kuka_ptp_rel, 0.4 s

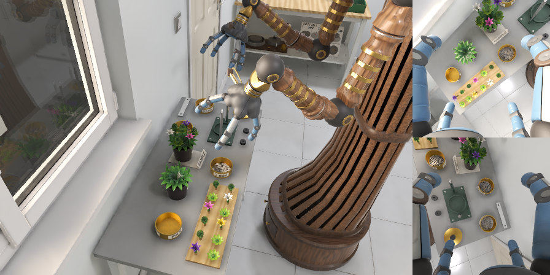R joints 0 4 -1 124 23 -100 79, 622 -122 362, 41 39 -83, 42 -88 -21, 192, tips 0 -105 179, 106 0 179, 0 106 179, -106 0 179. L joints 18 9 8 124 22 -114 67, 596 376 378, 40 -20 -89, -19 -97 13, 191, tips 0 106 179, 105 0 179, 0 -105 179, -105 0 179. Torso joints 600. Camera 617 1286 1098, 4 -75 -66, -100 -6 2

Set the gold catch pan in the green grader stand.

R: PTP_REL {A1 0.18, A2 1.72, A3 -0.06, A4 -0.51, A5 0.54, A6 -3.08, A7 -1.80}
R: GRIP(160.5)
R: SET_thumb({thumb_x 0.0, thumb_y 9.4, thumb_z 0.2})
R: SET_index({index_x -15.3, index_y 0.0, index_z 0.3})
R: SET_middle({middle_x 0.0, middle_y -15.3, middle_z 0.3})
R: SET_ring({ring_x 15.3, ring_y 0.0, ring_z 0.3})
L: PTP_REL {A1 11.69, A2 1.35, A3 -12.78, A4 -0.47, A5 2.38, A6 -1.25, A7 0.00}
L: GRIP(160.4)
L: SET_thumb({thumb_x 0.0, thumb_y -9.4, thumb_z 0.3})
L: SET_index({index_x -14.9, index_y 0.0, index_z 0.4})
L: SET_middle({middle_x 0.0, middle_y 14.9, middle_z 0.4})
L: SET_ring({ring_x 14.9, ring_y 0.0, ring_z 0.4})
SET_torso({t1 -1.3})
